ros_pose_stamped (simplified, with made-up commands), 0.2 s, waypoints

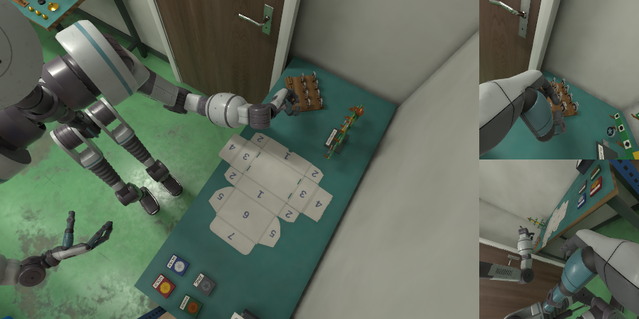R 236 -210 84, -56 83 -3, 81 53 -26, 119, tips 21 -14 152, 30 130 154, 6 130 155. L 431 758 114, 52 60 -61, 78 -63 4, 6, tips 24 -39 133, 26 -77 136, 9 -54 93. Base. Camera 739 139 1183, -26 22 -94, 67 75 0
right_pose: {position: {x: 0.2359, y: -0.2099, z: 0.0844}, orientation: {x: -0.418, y: -0.582, z: -0.245, w: 0.653}}
right_gripper: {position: 0.1190}
right_thumb: {thumb_x: 0.0214, thumb_y: -0.0136, thumb_z: 0.1519}
right_index: {index_x: 0.0299, index_y: 0.1296, index_z: 0.1536}
right_middle: {middle_x: 0.0058, middle_y: 0.1303, middle_z: 0.1545}
left_pose: {position: {x: 0.4314, y: 0.7578, z: 0.1142}, orientation: {x: -0.805, y: -0.395, z: -0.406, w: 0.175}}
left_gripper: {position: 0.0059}
left_thumb: {thumb_x: 0.0240, thumb_y: -0.0393, thumb_z: 0.1331}
left_index: {index_x: 0.0265, index_y: -0.0770, index_z: 0.1355}
left_middle: {middle_x: 0.0088, middle_y: -0.0543, middle_z: 0.0931}
base: {forward: 0.0000, left: 0.0000, turn_left: 0.000}

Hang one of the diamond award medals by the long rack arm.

right_pose: {position: {x: 0.2360, y: -0.2099, z: 0.0845}, orientation: {x: -0.418, y: -0.582, z: -0.245, w: 0.653}}
right_thumb: {thumb_x: 0.0212, thumb_y: -0.0135, thumb_z: 0.1519}
right_index: {index_x: 0.0300, index_y: 0.1295, index_z: 0.1536}
right_middle: {middle_x: 0.0057, middle_y: 0.1302, middle_z: 0.1545}
left_pose: {position: {x: 0.3917, y: 0.7550, z: 0.0857}, orientation: {x: -0.785, y: -0.438, z: -0.391, w: 0.197}}
left_thumb: {thumb_x: 0.0241, thumb_y: -0.0396, thumb_z: 0.1331}
left_index: {index_x: 0.0265, index_y: -0.0767, index_z: 0.1354}
left_middle: {middle_x: 0.0080, middle_y: -0.0548, middle_z: 0.0929}
